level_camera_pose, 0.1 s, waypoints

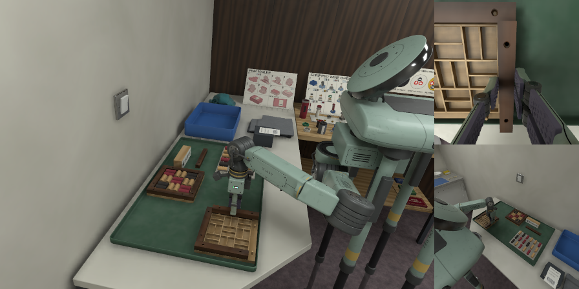R 105 682 815, 0 100 0, 18 0 98, 21. Base. Camera 741, 3 46 89, 100 -6 0
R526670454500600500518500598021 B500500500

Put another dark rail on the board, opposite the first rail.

R526671454500600500519500598015
